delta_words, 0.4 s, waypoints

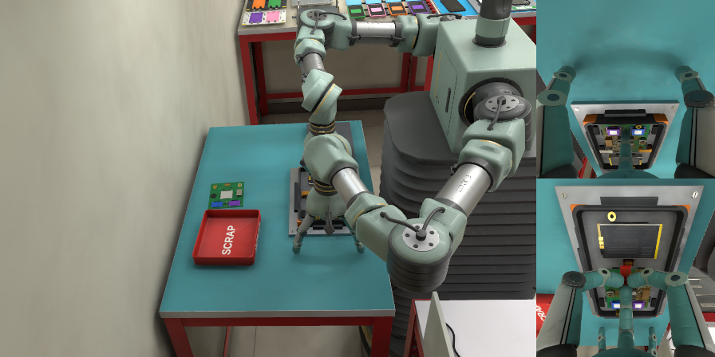R 73 773 959, 0 100 0, 84 0 -55, 7, tips 0 -11 132, 10 6 132, -10 7 132. L 67 800 795, 0 100 6, -90 2 -44, 142, tips 0 82 147, 71 -41 147, -71 -41 147. Base. Camera 825, -5 62 78, 100 9 0

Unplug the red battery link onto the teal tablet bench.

R left 70 up 11 away 83 tipaway 0 close 7t500506496i493496494m509495494 L right 1 down 10 near 3 tipnear 4 ccw 1 close 8t500501500i500500500m525516507 B500500500
